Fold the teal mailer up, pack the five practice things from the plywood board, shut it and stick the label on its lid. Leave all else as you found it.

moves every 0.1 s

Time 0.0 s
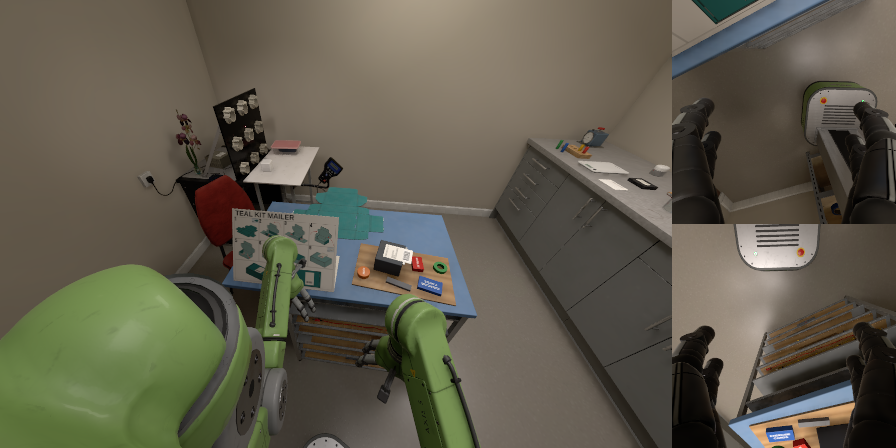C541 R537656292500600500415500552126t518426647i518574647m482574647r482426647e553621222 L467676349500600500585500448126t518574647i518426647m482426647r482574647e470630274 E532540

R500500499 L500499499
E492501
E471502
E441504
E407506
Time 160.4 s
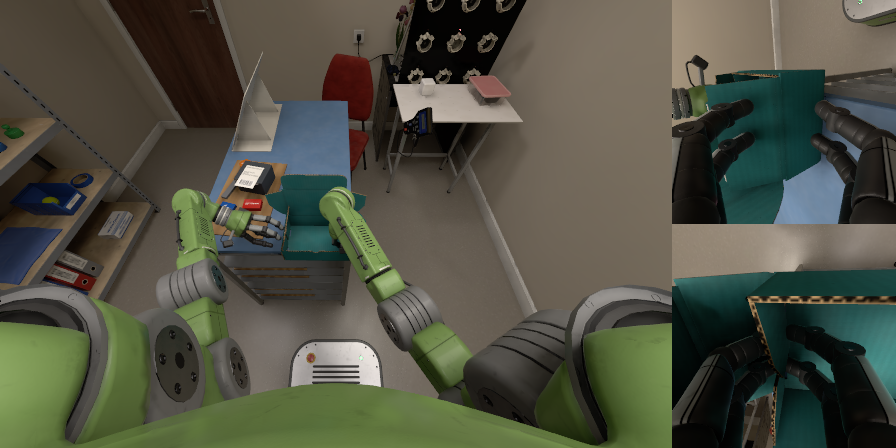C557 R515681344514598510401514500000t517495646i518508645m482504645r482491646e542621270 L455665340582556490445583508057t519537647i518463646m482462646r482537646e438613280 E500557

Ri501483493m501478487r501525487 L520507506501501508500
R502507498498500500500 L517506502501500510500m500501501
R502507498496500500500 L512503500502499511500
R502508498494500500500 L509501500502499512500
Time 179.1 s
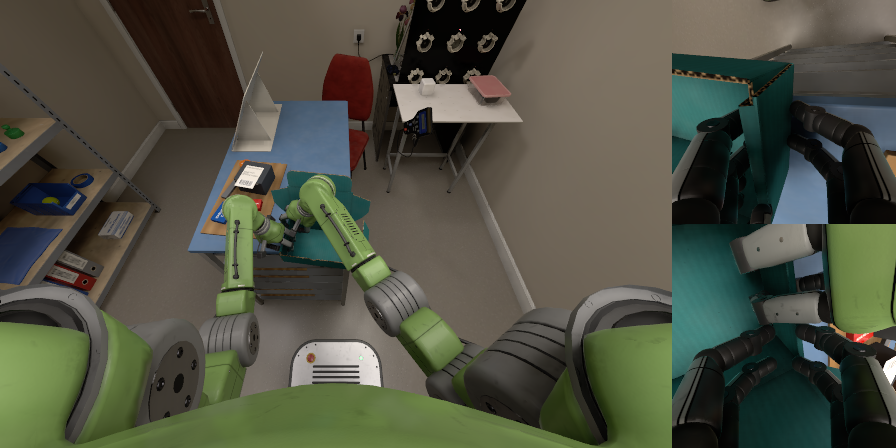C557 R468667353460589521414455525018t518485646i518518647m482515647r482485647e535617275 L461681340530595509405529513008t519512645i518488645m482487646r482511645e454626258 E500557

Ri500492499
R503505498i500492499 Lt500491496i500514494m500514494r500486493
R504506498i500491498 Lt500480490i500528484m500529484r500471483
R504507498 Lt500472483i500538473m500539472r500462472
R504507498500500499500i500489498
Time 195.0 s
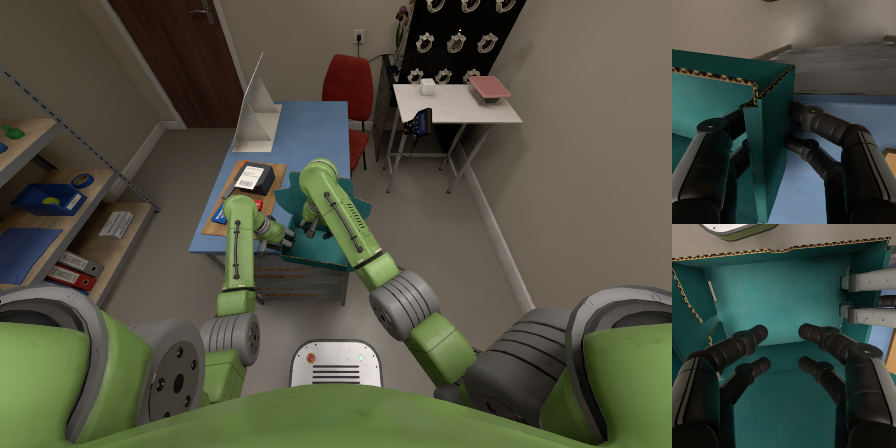C557 R493657341497600506403496522028t518478646i518522646m482522647r482478647e536609273 L461681340530595509405529513005t518510644i518489644m482487645r482507643e454627258 E500557

R534501488493498483500
R537504489494498484500
R540507489494498484500
R539508490495498486500
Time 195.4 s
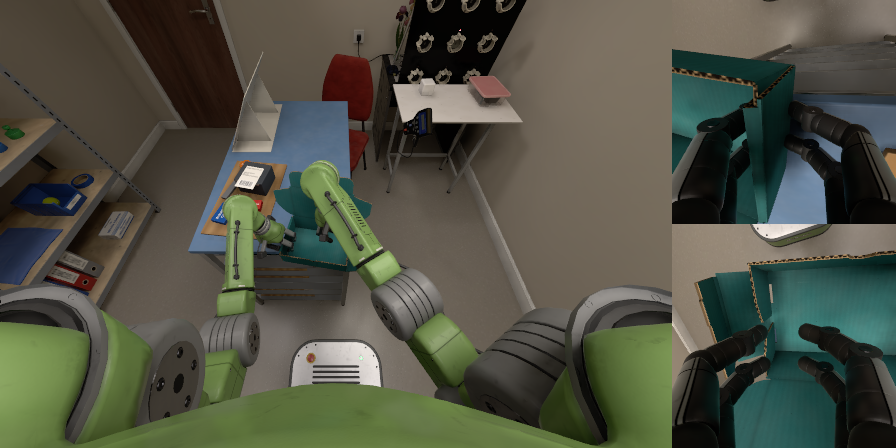C557 R509659336520598498404520518028t518478646i518522646m482522647r482478647e537607272 L461681340530595509405529513005t518510644i518489644m482487645r482507644e454627258 E500557

R525506493496499491500
R510502497
hold
Lr500487494
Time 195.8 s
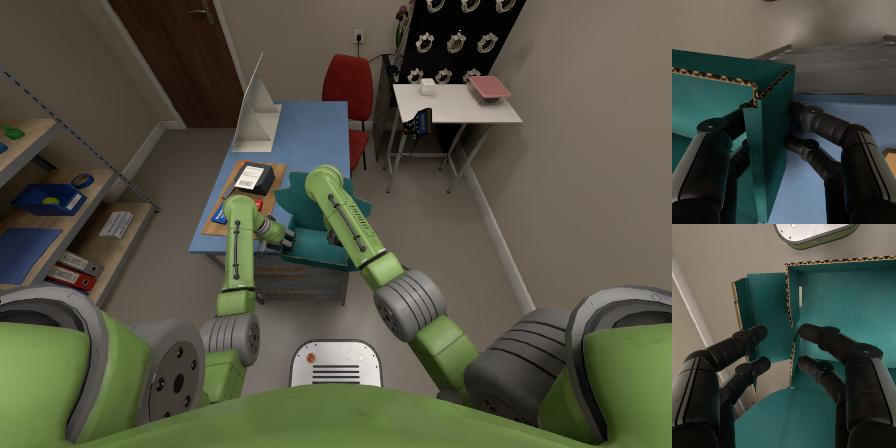C557 R515661335527596495405528517028t518478646i518522646m482522647r482478647e538606272 L461681340530595509405529513005t518510644i518489644m482487645r482507643e454627258 E500557

hold
hold
Lt500492497i500512495m500513494r500491496
Lt500495498i500508497m500510496r500494498
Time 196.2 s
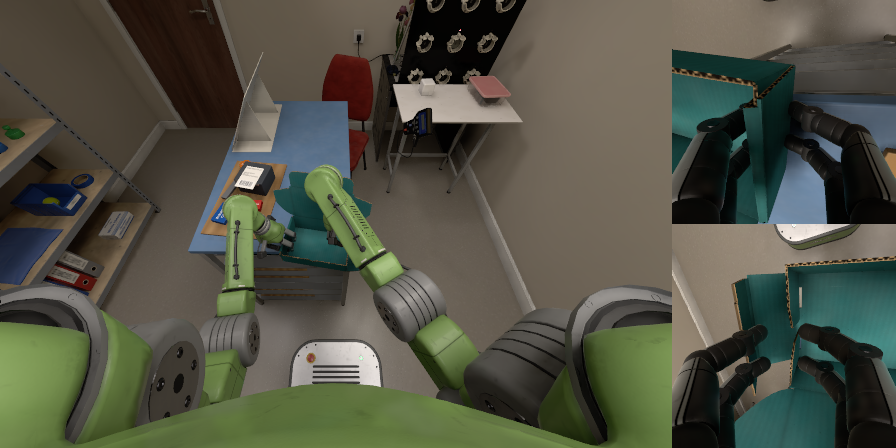C557 R515661335527596495405528517028t518478646i518522646m482522647r482478647e538606272 L461681340530595509405529513005t518510645i518489644m482487645r482507644e454627258 E500557

Lt500496499i500506498m500508497r500496499
Lt500497499i500505498m500506498r500498499
Lt500498499i500504498m500505498r500498499
Li500503499m500504498r500499500
Lt500498499i500502499
Lm500503498r500499500
L500500499t500499499i500502499m500503499
Lr500499500
Lt500499500i500502499r499500500
hold
Lm500503499
hold
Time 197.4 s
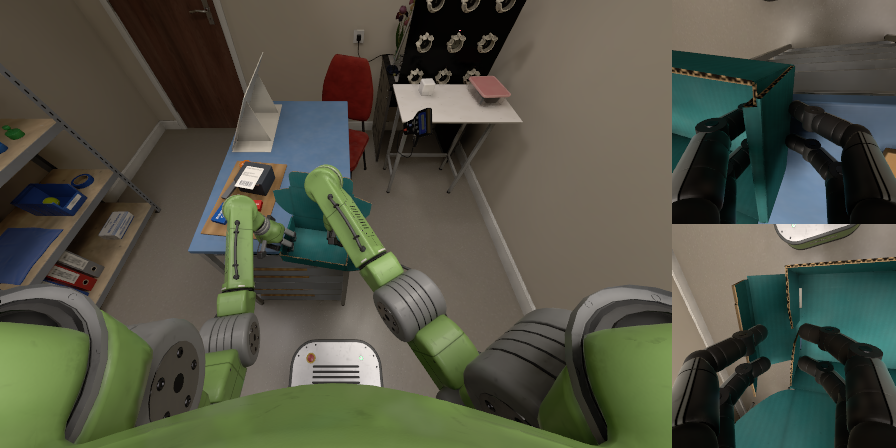C557 R515661335527596495405528517028t518478646i518522646m482522647r482478647e538606272 L461681340530595509405529513008t518511645i518487645m482485645r482509645e454627258 E500557

R501507499t500502500i500498500m500497499r500503499
R501521499t500506498i500492498m500490497r500510497
R501533499t500502499i500497499m500496499r500503499
R501536500501499500500t500499501i500501501m500502501r500498501
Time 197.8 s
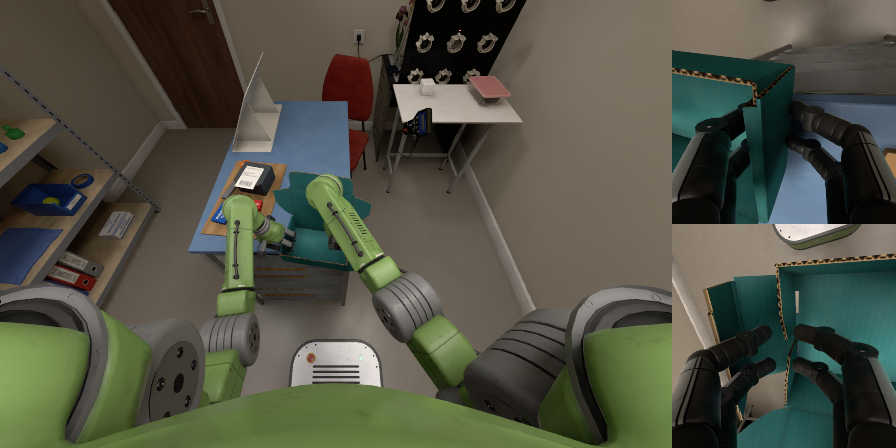C557 R515670335528596494406528517020t518481645i518517645m482516645r482483645e538611272 L461681340530595509405529513008t518511645i518487645m482485645r482509645e454627258 E500557

R501528500
R501514499t500498501i500503501
hold
R500499499
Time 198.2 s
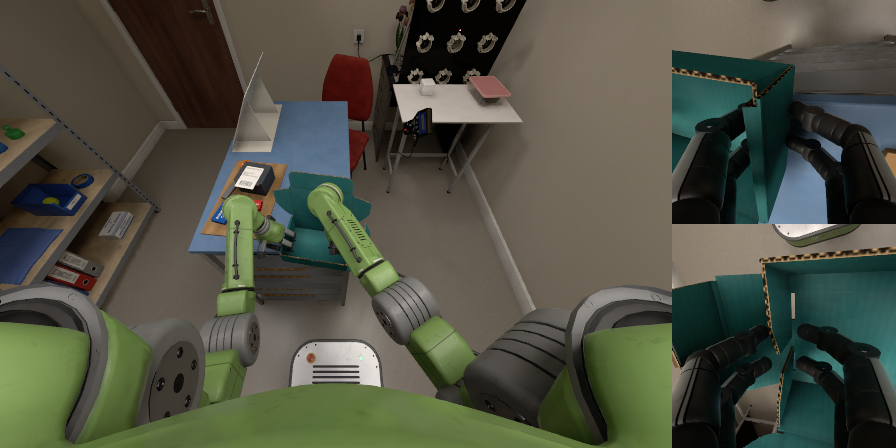C557 R515676335528596496405528516026t518479647i518521646m482521647r482479647e538615272 L461681340530595509405529513008t518511645i518487645m482485645r482509645e454627258 E500557

Rt500505500i500495500m500495500r500505500
Ri500495500 L500500499
Rt500505500m500495500r500505500
Rt500505500i500495500m500495500r500505500
